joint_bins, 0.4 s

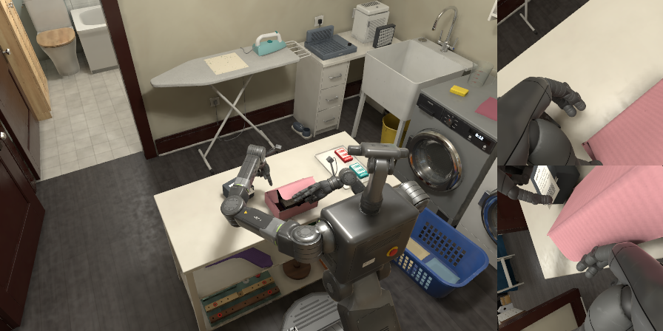R joints 13 17 -19 125 67 -75 102, 350 24 997, -19 98 9, 59 18 -79, 80, tips 15 -1 125, 24 95 125, 6 94 125, -10 40 66, -21 39 60. L joints 76 26 -69 75 74 -78 39, 552 75 944, -40 -18 -90, -91 23 35, 64, tips 15 -7 125, 24 -86 125, 6 -87 125, -10 -40 66, -21 -39 59. Torso joints 309. Base. Camera -550 685 2209, 67 -31 -68, -44 -90 -2

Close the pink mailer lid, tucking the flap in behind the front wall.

128 128 128 128 128 128 128 214 128 128 128 127 128 128 128 128 128 128 128 128 128 128 128 141 77 115 59 137 100 77 170 128 128 128 128 128 128 128 128 128 128 128 128 128 128 128 128 128 128 128
